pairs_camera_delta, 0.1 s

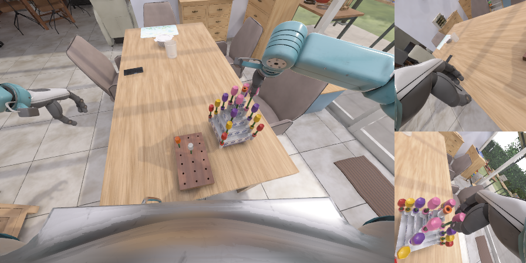R 215 -154 499, 1 56 83, 42 -75 50, 20, tips 16 29 125, 22 63 125, 4 64 125. L -414 -55 455, 0 54 84, -7 84 -54, 41, tips 15 -19 124, 21 -75 126, 4 -75 125. Base. Head -2 57. Camera 672, 0 -54 -84

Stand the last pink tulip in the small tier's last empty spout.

R: position x=+1 y=+12 z=+18 grip=-15 thumb thumb_x=+0 thumb_y=+13 thumb_z=-3 index index_x=-1 index_y=-6 index_z=-2 middle middle_x=+1 middle_y=-5 middle_z=-2 | L: position x=+0 y=+0 z=+0 grip=+1 thumb thumb_x=+0 thumb_y=+0 thumb_z=+0 index index_x=+0 index_y=-1 index_z=+0 middle middle_x=+0 middle_y=-1 middle_z=+0 | base forward=+0 left=+0 turn_left=+0.0
